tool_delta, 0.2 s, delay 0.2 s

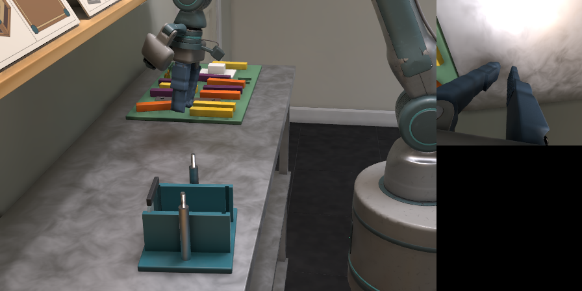R -99 478 1285, -15 98 -14, -38 -19 -91, 19. Base. Camera 574, -1 41 91, 100 2 0

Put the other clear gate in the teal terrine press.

R471411495531495460503
